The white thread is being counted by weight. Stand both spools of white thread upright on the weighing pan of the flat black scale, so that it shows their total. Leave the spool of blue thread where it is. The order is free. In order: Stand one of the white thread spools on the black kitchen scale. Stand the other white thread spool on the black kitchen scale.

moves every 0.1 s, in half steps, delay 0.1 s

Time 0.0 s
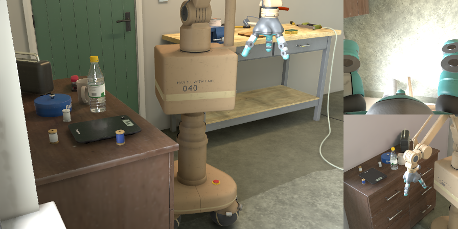C520 R583561584500600500599500517133t500420620i570540620m430540620e544459670

hold
R500504500
R500518500e500518500
R500536500e500536500
R500550502e500548500
R500552502e500548498
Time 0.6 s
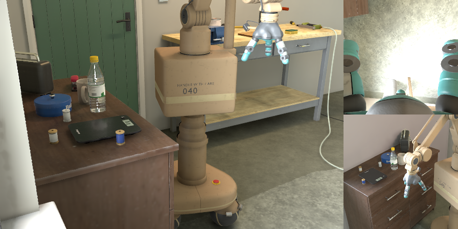C520 R583568584500600500599500517133t500420620i570540620m430540620e545465670

R500548500e500546498
R500538500e500542502
R500522500e497532505
hold
hold
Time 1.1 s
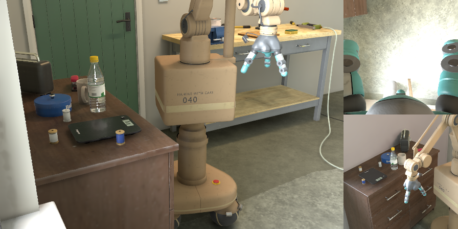C520 R583576584500600500599500517133t500420620i570540620m430540620e544474670

hold
hold
R498500500
R486500497t500504500i497498500m503498500
R471502492498500502500t500507500i494496500m506496500
R448504485495500503500t500510500i492495500m508495500
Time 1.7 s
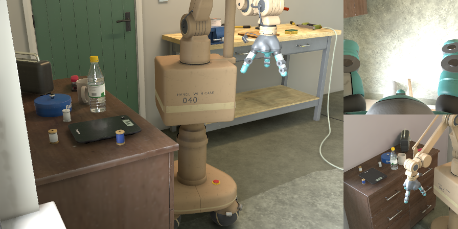C520 R581576583500600500599500517133t500422620i567539620m433539620e544474670

R429506479495498503500t500510499i491495499m509495499
R410508473493498503500t500511499i491495499m509495499
R398508469493498505500t500511499i491495499m509495499
R394508468493498505500t500511500i491495500m509495500
R396508468493498505500t500511500i490494500m510494500
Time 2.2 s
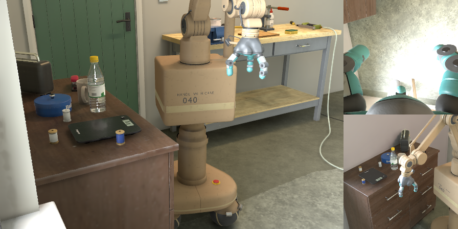C520 R560578577497600495598503518103t500439619i554531619m446531619e537474669

R394508468491498506500t500511500i490494500m510494500
R394508468491498506500t500511500i490494500m510494500
R394508470491498504500t500512500i490494500m510494500
R394510468493500505500t500512500i490494500m510494500
R394510468492500507500t500512500i490494500m510494500
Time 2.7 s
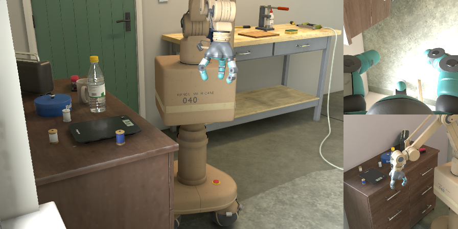C520 R533581569494599488598508520071t500456619i540523620m460523620e529475665

R396508468492498507500t500510500i489494500m511494500
R394508470491498504500t500503499i496497499m504497499
R394508470491498504500t500510496i486492494m514492494
R394508468491498506500t500502500i498499500m502499500
R396508468492498507500t500500501i498499500m502499500
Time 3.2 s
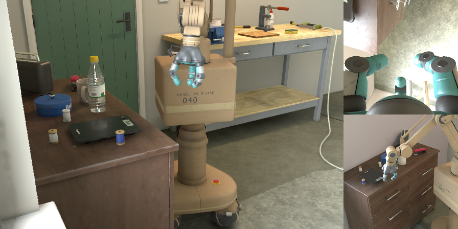C520 R506583560491598481597513521041t500469618i527515617m473515618e520478661

R396508468493498505500t500506498i491495496m509495496
R396508468493500505500t500499501i501500501m499500501
R394508468491500504500t500505498i494497497m506497497
R394508468491498506500t500497502i505503503m495503503
R394508468491498506500
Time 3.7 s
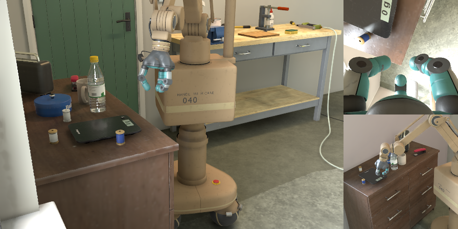C520 R479585552487596474596518521034t500471618i523513617m477513617e510484654

R396510468493498505500
R396510468493498505500
R396508468491498504500t500499500
R396508468491500506500
R396508468491500506500
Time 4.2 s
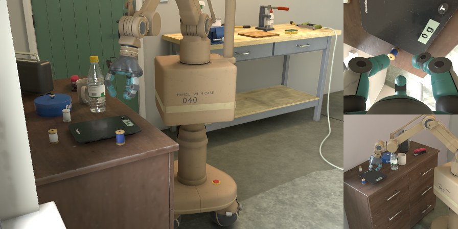C520 R452588544484593468595523521043t500468620i528516620m472516620e498493648

R396508468493498505500
R394508468493498505500
R394510468491498504500
R396510468491498506500
R400514469491498506500
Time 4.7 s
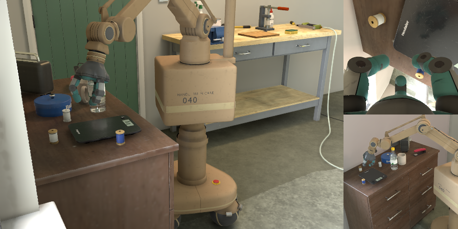C520 R424590535481590461594528521043t500468619i528516620m472516620e486508643

R408520471493500505500
R426526472493500503500
R446530476493498503500
R468530485
R487524493497500504500
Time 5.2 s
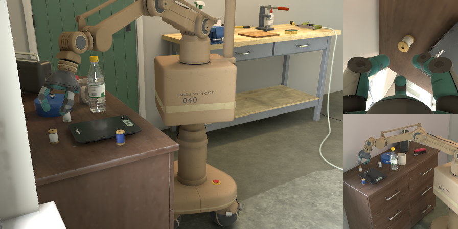C520 R405597529479587456592532521043t500468619i528516620m472516620e477527639

R499514496
hold
hold
hold
hold
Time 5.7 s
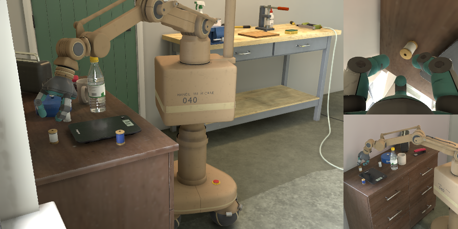C520 R404599528478587456592534520043t500468619i528516620m472516620e477528639

hold
hold
R502498500
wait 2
R500498502
R500500502
R498508500
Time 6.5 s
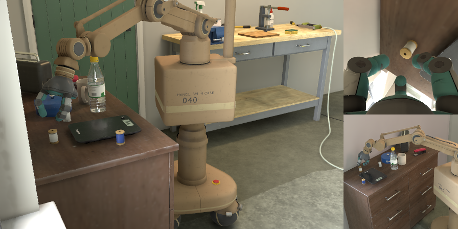C520 R404599528478587456592534520043t500468619i528516620m472516620e477528639

R498518498
R497532495
R497542495
R495542493
R497538493
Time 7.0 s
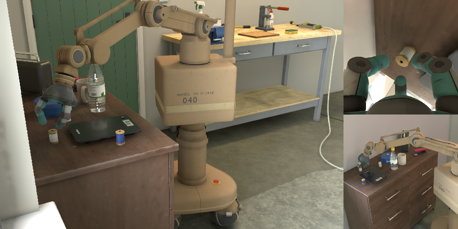C520 R403608527478587456592534520043t500468619i528516620m472516620e476535637

R499530496
R498522498t500501500i498499500m502499500
R498514498t500505500i495497500m505497500
R498508498t500508500i492496500m508496500
R500504500t500511500i490494501m510494501
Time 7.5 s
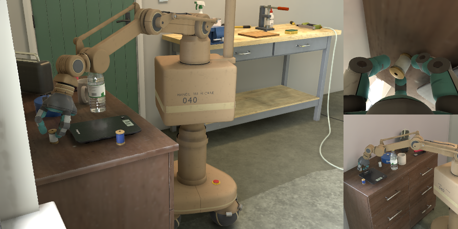C520 R403613526478587456592534520035t500472620i524514620m476514620e475541636

R500502500t500511500i489494502m511494502
R500502502t500505500i492495501m508495501
Rt500505497i491495495m509495495
Rt500506496i488493493m512493493
Rt500506496i489494493m511493493
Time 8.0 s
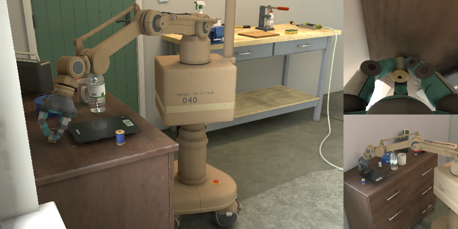C520 R403614526478587456592534520013t500482618i514508621m486508621e475541636

Ri491495495m509495495
hold
hold
R502486502
R505470505
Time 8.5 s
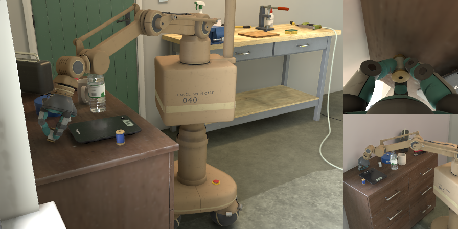C520 R403613526478587456592534520012t500482618i514508621m486508621e475541636

R516448513503500496500
R530434523509500494500
R558438537519500490500
R581456543527500487500
R595476546534500485500
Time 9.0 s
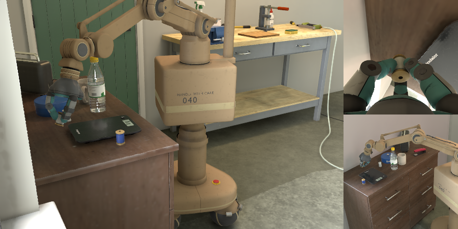C520 R413600533484593466594525524012t500482618i514508621m486508621e480522639

R599492545536500483500
R597500545536500483500
R595502542534500483500
R582510538528500485500
R564520528520500490500
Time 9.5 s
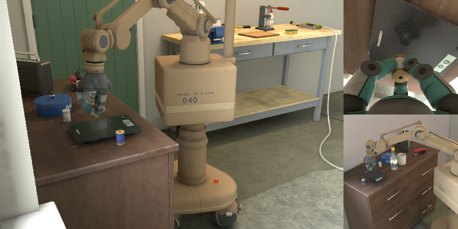C520 R437600544497600493596505528012t500482618i514508621m486508621e488514638

R538526516513500495500
R517524506509500496500
R504516503
hold
hold
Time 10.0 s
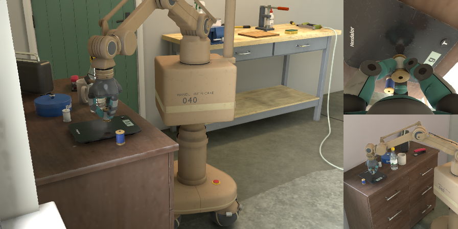C520 R442604546500600500596500528012t500482618i513508621m486508621e489516637

hold
R500508500i492494494m508494494
R500516500i492494494m508494494
R500520500i492494494m508494494
R500520500i492494494m508494494
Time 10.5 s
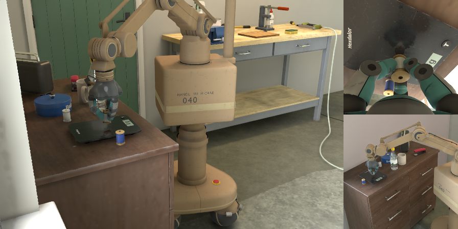C520 R442607546500600500596500528012t500482618i513508621m486508621e489517636

R500516500i492494494m508494494
R500510500t500504498i494495496m506495496
R500504502t500501500i498498499m502498499
Rt500499500i500500499m500500499
Ri502501497m498501497
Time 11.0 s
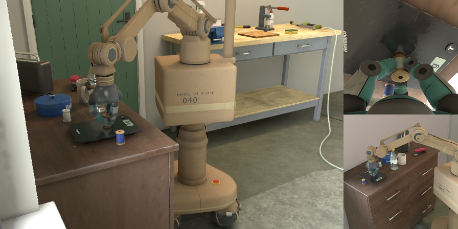C520 R442610546500600500596500528014t500481619i514508622m486508622e488518636

Ri503502498m497501498
Rt500499500i502501498m498501498
Rt500497500i504502499m496502499
Rt500493500i507504499m493504499
Rt500492500i508504500m492504500
